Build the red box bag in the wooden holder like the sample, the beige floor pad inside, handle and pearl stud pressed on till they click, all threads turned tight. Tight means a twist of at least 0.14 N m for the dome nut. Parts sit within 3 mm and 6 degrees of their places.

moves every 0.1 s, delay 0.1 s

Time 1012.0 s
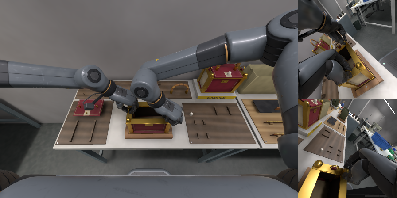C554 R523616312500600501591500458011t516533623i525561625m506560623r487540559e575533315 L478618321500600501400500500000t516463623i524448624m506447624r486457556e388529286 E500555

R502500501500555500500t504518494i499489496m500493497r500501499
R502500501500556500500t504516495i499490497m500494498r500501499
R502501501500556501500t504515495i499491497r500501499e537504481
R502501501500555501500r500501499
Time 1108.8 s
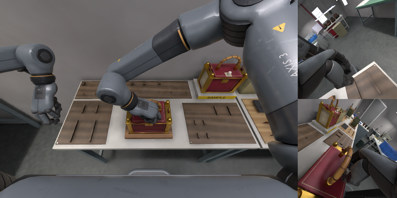C554 R500615313500600500600500492023t517527624i525567625m506566625r487540567e544519314 L408606311499600500499500600032t517477623i526429625m506429625r487459566e378527264 E500555

R500500500500498501500
R500500500500499500500i500495500m500495500
Rt500504499i500498499m500498499
Rt501511497i500495499m500495498r500500498
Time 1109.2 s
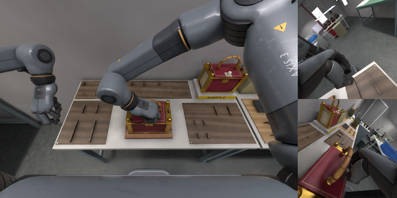C554 R499615313500600500600501493012t517533624i525562625m506561625r487540567e544519313 L408606311499600500499500600032t517477623i526429625m506429625r487459566e378527264 E500555

Rt502515495i499493498m500493497r500500497
Rt502516495i499492498m500492497r500500497
Rt502513495m500493497r500500497
Rt501512496m500494498r500500497
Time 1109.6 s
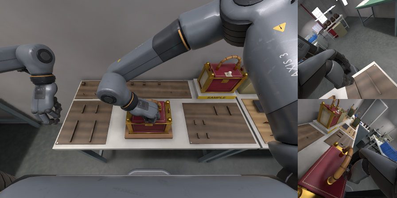C554 R499615313500600500600500493007t517536623i525560624m506559624r487540564e544519313 L408606311499600500499500600032t517477623i526429625m506429625r487459566e378527264 E500555

Rt501510497i500494498m500495498r500500497
R500498499t501509497m500496498r500500497
R500496499t501508498i500495499r500500497
R501497500500501500500t501507498i500496499m500497499r500501497
